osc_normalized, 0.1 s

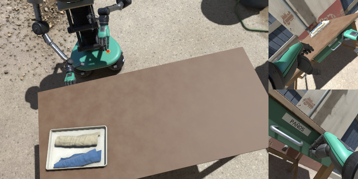R 690 -118 709, 77 1 -63, 63 0 77, 0, tips 14 37 124, 21 45 124, 5 44 121, -12 50 121, -28 53 109. L 502 162 922, 33 -8 -94, -91 23 -34, 80, tips 15 1 125, 21 -94 125, 4 -94 125, -12 -95 122, -27 -94 107. Base. Camera 1457 285 2154, -42 2 -91, 19 98 -7

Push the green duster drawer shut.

[-0.029, 0.003, -0.006, 0.000, 0.000, 0.000, 1.00, 0.000, 0.000, 0.000, 0.001, 0.006, 0.001, 0.000, 0.000, 0.000, 0.000, 0.000, 0.000, 0.000, 0.000, 0.000, 0.000, 0.000, 0.000, 0.000, 0.000, 0.000, -0.66, 0.000, 0.000, 0.000, 0.000, 0.000, 0.000, 0.000, 0.000, 0.000, 0.000, 0.000, 0.000, 0.000, 0.000, 0.000, 0.000, 0.000, 0.000]
